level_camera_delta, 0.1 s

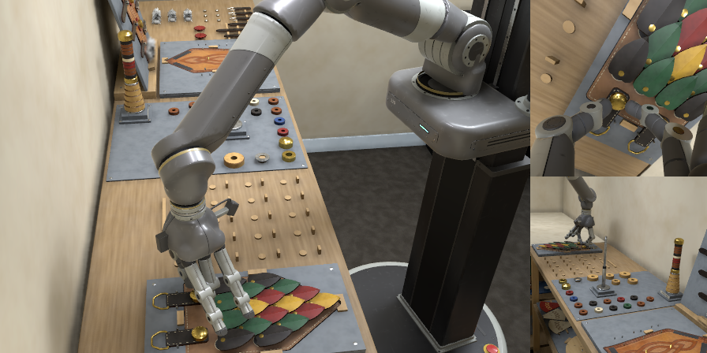R -116 807 765, 3 100 -3, 62 -4 -79, 18, tips 0 -22 176, 30 121 160, 0 19 178, -30 124 157. Base. Camera 861, 1 59 81, 100 -2 0

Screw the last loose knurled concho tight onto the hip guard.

R501501499499447500501t500500500i500504496m500500500r500499500 B500500500
